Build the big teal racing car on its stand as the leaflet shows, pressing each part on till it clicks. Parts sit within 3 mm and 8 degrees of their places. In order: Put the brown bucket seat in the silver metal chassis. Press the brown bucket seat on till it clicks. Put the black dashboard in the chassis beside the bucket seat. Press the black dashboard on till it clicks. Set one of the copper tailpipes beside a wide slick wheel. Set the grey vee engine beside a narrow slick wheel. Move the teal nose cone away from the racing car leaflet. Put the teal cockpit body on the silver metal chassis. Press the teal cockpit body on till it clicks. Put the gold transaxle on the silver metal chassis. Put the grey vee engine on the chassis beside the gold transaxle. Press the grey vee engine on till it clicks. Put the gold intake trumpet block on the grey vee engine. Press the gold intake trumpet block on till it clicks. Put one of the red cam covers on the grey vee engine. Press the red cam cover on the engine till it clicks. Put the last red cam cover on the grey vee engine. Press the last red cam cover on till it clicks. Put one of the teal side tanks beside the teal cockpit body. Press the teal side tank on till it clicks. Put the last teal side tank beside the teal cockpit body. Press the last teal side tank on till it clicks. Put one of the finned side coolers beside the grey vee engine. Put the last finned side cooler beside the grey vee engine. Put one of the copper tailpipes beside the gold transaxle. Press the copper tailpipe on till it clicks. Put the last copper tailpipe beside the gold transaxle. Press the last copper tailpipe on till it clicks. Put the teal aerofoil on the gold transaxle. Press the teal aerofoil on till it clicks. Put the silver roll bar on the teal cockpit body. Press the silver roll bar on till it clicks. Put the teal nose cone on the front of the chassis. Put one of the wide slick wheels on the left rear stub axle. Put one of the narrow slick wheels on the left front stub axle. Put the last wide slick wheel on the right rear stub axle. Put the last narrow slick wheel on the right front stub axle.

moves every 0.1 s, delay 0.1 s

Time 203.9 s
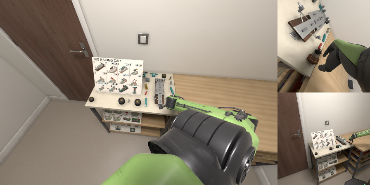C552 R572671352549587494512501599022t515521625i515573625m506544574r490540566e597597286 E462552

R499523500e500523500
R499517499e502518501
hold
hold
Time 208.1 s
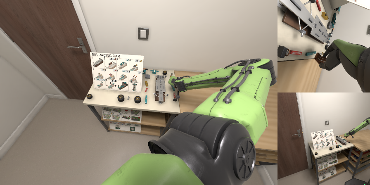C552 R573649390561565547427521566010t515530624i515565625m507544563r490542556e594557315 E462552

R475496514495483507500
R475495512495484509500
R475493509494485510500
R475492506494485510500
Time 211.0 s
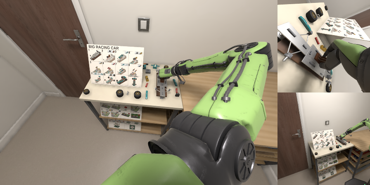C552 R546641394507587549401500514010t515530624i515565625m507544563r490542556e589549321 E462552

R501501500499499500500
hold
R500500500500500500500
hold
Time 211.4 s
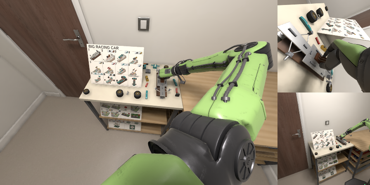C552 R546641394507587548401500514010t515530624i515565625m507544563r490542556e589549321 E462552

hold
hold
R500502500
R500504500
hold
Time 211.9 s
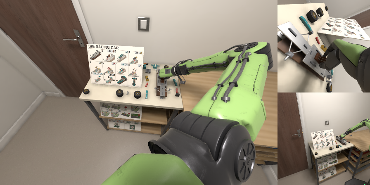C552 R546641394507587549401500514010t515530624i515565625m507544563r490542556e589549321 E462552

R500501500
hold
hold
Rt502514496i502487496m500501500r500501500
Rt501504499i501496499m500501500r500501500
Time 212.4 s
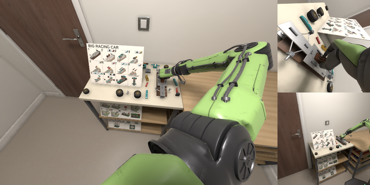C552 R546641394507587549401500514010t515530624i515565625m507544563r490542556e589549321 E462552

Rt500499500i500501500m500499500r500499500
Rt500498500i500502500m500499500r500499500
Rt500497500i500503500
Rt500497500
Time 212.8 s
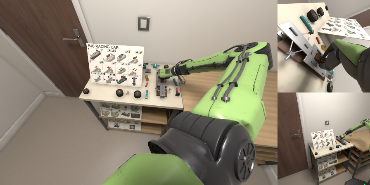C552 R546641394507587549401500514013t515528624i515568625m507544563r490542556e589549321 E462552

hold
Rt500497500m500500505r500499504
Rm500500507r500499505
Rm500501507r500499505
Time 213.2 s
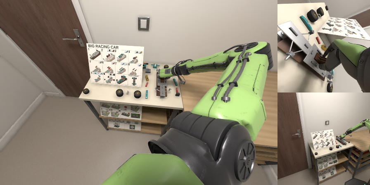C552 R546641394507587549401500514017t515525624i515569625m507543565r490541558e589549321 E462552

Rm500500506r500499506
Rm500500502
Rm500500502r500500504
R500499500m500500502
